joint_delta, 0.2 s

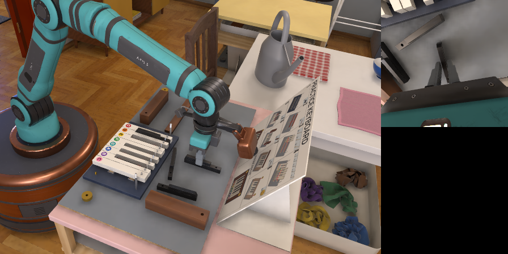R joints 5 26 78 0 76 -12, 905 -75 40, 0 0 -100, -12 99 0, 16. Camera 1153 -713 731, -32 70 -64, 88 47 8

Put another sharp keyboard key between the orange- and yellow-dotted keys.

R499500500496499502484
